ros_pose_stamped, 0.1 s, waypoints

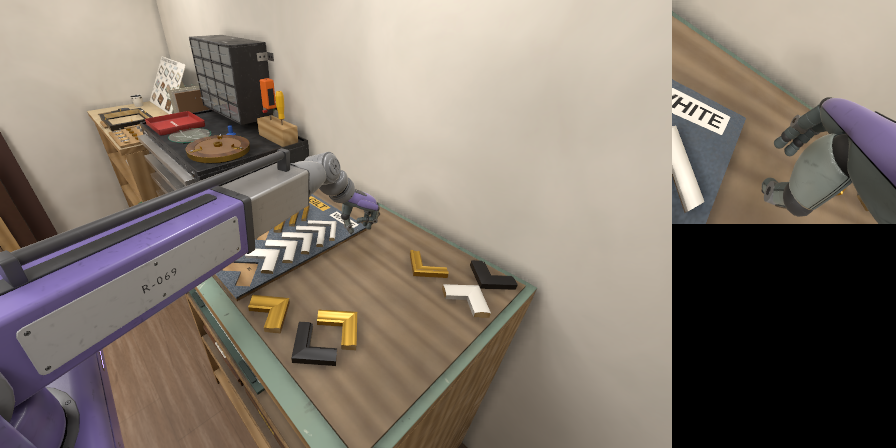R 746 218 80, 2 -2 -100, 99 -16 2, 35, tips 15 22 122, 24 72 123, 7 73 123, -8 32 78, -19 33 70. Base. Camera 244 -320 590, 51 65 -57, 79 -61 1
pose: {position: {x: 0.7462, y: 0.2178, z: 0.0799}, orientation: {x: 0.761, y: 0.648, z: 0.002, w: 0.014}}
gripper: {position: 0.0351}
thumb: {thumb_x: 0.0151, thumb_y: 0.0224, thumb_z: 0.1223}
index: {index_x: 0.0235, index_y: 0.0723, index_z: 0.1229}
middle: {middle_x: 0.0066, middle_y: 0.0727, middle_z: 0.1229}
ring: {ring_x: -0.0083, ring_y: 0.0316, ring_z: 0.0778}
little: {little_x: -0.0185, little_y: 0.0328, little_z: 0.0703}
base: {forward: 0.0000, left: 0.0000, turn_left: 0.000}

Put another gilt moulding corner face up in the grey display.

pose: {position: {x: 0.8010, y: 0.1182, z: 0.0759}, orientation: {x: 0.876, y: 0.482, z: 0.002, w: 0.013}}
gripper: {position: 0.0357}
thumb: {thumb_x: 0.0153, thumb_y: 0.0217, thumb_z: 0.1216}
index: {index_x: 0.0237, index_y: 0.0725, index_z: 0.1226}
ring: {ring_x: -0.0083, ring_y: 0.0315, ring_z: 0.0776}
little: {little_x: -0.0183, little_y: 0.0330, little_z: 0.0706}
base: {forward: 0.0001, left: -0.0006, turn_left: 0.000}
